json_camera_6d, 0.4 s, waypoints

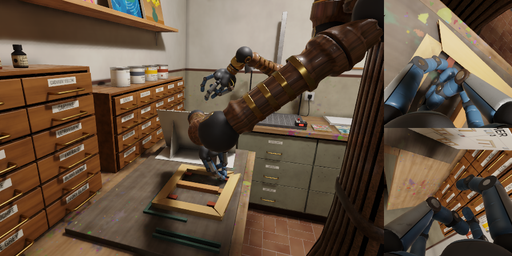R 102 -172 1306, -54 65 54, -65 -72 22, 6, tips 0 34 122, 35 0 179, 0 60 179, -35 0 179. L 141 214 1064, 42 90 11, 80 -32 -50, 0, tips 0 -34 117, 13 -1 177, 0 4 157, -13 0 176. Base. Camera 1423, 2 -96 -29
{"right": {"position": [0.102, -0.172, 1.306], "rotation": [-0.535, 0.235, -0.811, -0.653, -0.725, 0.220], "gripper": 0.006, "thumb": [0.000, 0.034, 0.122], "index": [0.035, 0.000, 0.179], "middle": [0.000, 0.060, 0.179], "ring": [-0.035, 0.000, 0.179]}, "left": {"position": [0.141, 0.214, 1.064], "rotation": [0.419, -0.297, 0.858, 0.805, -0.316, -0.503], "gripper": 0.000, "thumb": [0.000, -0.034, 0.117], "index": [0.013, -0.001, 0.177], "middle": [0.000, 0.004, 0.157], "ring": [-0.013, 0.000, 0.176]}, "base": [0.000, 0.000, 0.000]}

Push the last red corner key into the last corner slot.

{"right": {"position": [0.102, -0.172, 1.306], "rotation": [-0.535, 0.236, -0.811, -0.653, -0.725, 0.220], "gripper": 0.006, "thumb": [0.000, 0.034, 0.121], "index": [0.035, 0.001, 0.178], "middle": [0.000, 0.060, 0.179], "ring": [-0.035, 0.001, 0.178]}, "left": {"position": [0.142, 0.214, 1.063], "rotation": [0.419, -0.297, 0.858, 0.804, -0.317, -0.503], "gripper": 0.000, "thumb": [0.000, -0.035, 0.122], "index": [-0.003, 0.000, 0.167], "middle": [0.000, 0.015, 0.149], "ring": [0.003, 0.000, 0.167]}, "base": [0.001, 0.000, 0.000]}
